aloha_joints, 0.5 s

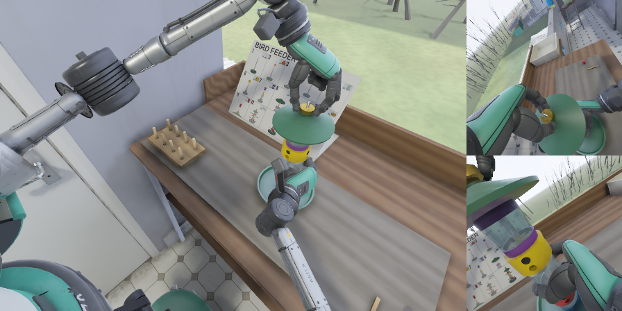R joints 51 33 -69 103 -8 -54 147, 592 1 1072, 58 71 -40, 78 -62 1, 42, tips 16 17 124, 24 72 125, 7 76 125, -11 44 56, -22 42 51. L joints 96 14 -66 55 95 -80 -25, 584 -6 1262, 0 0 -100, -40 92 0, 26, tips 20 -26 125, 22 -67 126, 7 -67 125, -10 -43 56, -22 -42 51. Torso joints 370. Base. Camera 200 -159 1538, 48 47 -74, 69 -73 -1
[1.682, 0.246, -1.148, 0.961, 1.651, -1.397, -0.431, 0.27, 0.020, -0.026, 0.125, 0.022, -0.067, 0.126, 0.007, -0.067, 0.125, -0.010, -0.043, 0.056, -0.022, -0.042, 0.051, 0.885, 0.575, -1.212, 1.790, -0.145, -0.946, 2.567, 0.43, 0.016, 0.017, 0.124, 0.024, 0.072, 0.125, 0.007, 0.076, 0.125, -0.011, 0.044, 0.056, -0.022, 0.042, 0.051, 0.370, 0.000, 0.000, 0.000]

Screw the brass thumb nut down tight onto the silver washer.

[1.739, 0.340, -1.287, 1.222, 1.422, -1.306, 0.256, 0.41, 0.016, -0.020, 0.124, 0.023, -0.074, 0.125, 0.006, -0.073, 0.126, -0.010, -0.041, 0.063, -0.022, -0.040, 0.056, 0.887, 0.578, -1.214, 1.792, -0.140, -0.943, 2.578, 0.28, 0.016, 0.064, 0.106, 0.021, 0.049, 0.117, 0.005, 0.053, 0.116, -0.011, 0.043, 0.056, -0.022, 0.041, 0.052, 0.368, 0.000, 0.000, 0.000]
